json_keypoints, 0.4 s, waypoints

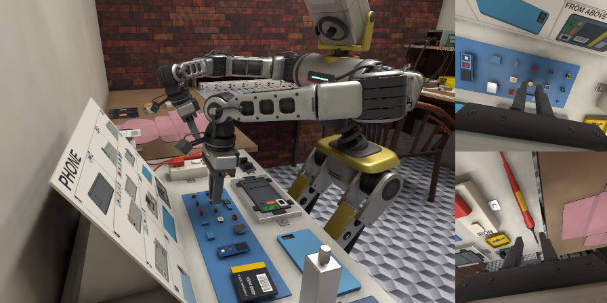R 465 -157 87, -34 4 -94, -11 -99 0, 33. L 528 167 49, 9 -1 -100, -10 -99 0, 18. Base. Camera 743 719 409, -38 -84 -39, -91 41 0
{"right": {"points": [505.9, -161.7, 199.8, 467.9, -130.8, 87.1, 462.2, -183.5, 87.1]}, "left": {"points": [517.8, 168.4, 169.0, 526.2, 148.5, 49.5, 530.2, 186.4, 49.5]}, "base": [0.0, 0.0, 0.000]}

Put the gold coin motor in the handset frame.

{"left": {"points": [516.5, 168.4, 144.7, 526.0, 148.9, 25.2, 529.9, 186.7, 25.4]}, "base": [-0.2, 0.0, 0.000]}
